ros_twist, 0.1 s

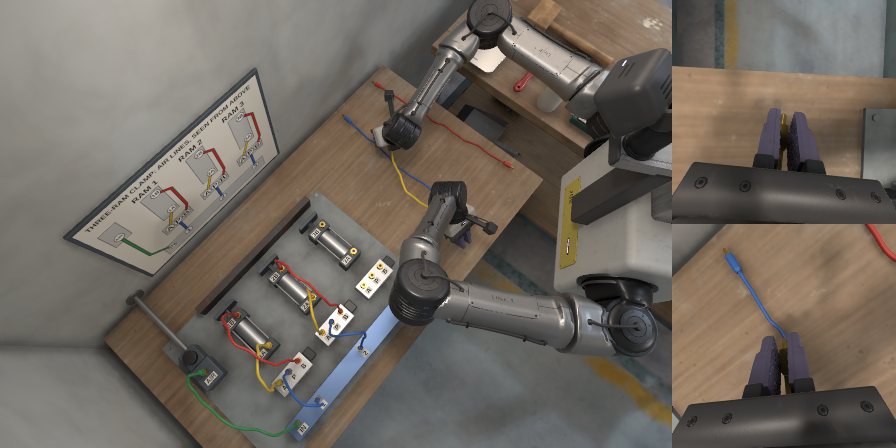R 549 -240 84, 28 -41 -87, -83 -56 0, 11. L 275 29 77, -47 33 -82, 58 82 -1, 12. Base. Camera 542 405 1170, 7 -30 -95, -97 -23 0

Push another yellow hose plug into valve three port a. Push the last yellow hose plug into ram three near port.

right_twist: {linear: {x: 0.012, y: 0.162, z: 0.064}, angular: {x: 0.52, y: 0.29, z: -0.37}}
right_gripper: {position: 0.000}
left_twist: {linear: {x: 0.081, y: 0.080, z: 0.059}, angular: {x: -0.34, y: -0.50, z: -0.05}}
left_gripper: {position: 0.000}
cmd_vel: {linear: {x: 0.000, y: 0.000}, angular: {z: 0.00}}
